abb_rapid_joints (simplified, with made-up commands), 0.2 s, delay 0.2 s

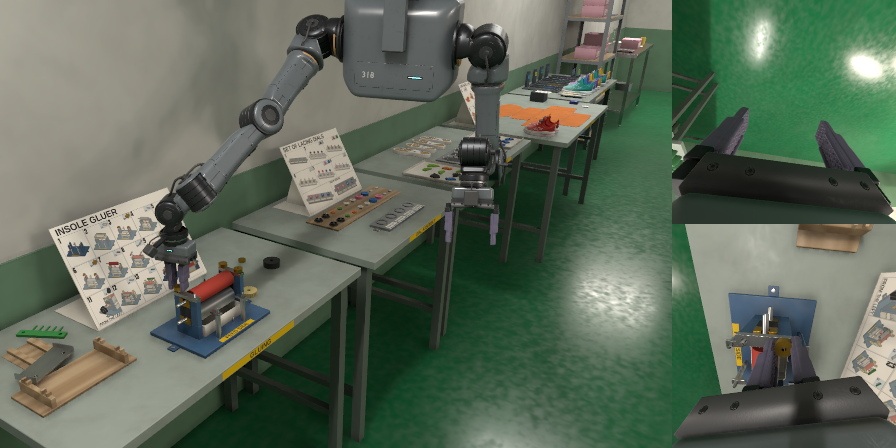R joints 51 7 40 19 49 -54 105, 572 -436 154, 0 0 -100, 1 -100 0, 23. L joints -11 6 0 126 1 -95 -1, 417 279 327, 34 8 -94, 2 100 9, 94. Torso joints 713. Base. Camera 1787 349 908, -89 -26 -38, -29 96 2
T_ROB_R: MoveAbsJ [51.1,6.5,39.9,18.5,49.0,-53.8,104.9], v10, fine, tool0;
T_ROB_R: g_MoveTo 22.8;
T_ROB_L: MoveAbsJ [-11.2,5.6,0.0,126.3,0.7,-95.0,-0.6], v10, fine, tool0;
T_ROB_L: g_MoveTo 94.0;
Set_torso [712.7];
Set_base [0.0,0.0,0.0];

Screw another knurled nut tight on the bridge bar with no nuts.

T_ROB_R: MoveAbsJ [51.1,6.6,40.0,18.4,49.1,-53.7,105.3], v10, fine, tool0;
T_ROB_R: g_MoveTo 35.8;
T_ROB_L: MoveAbsJ [-11.2,5.6,0.0,126.3,0.7,-95.1,-0.6], v10, fine, tool0;
Set_base [0.1,-0.1,0.0];
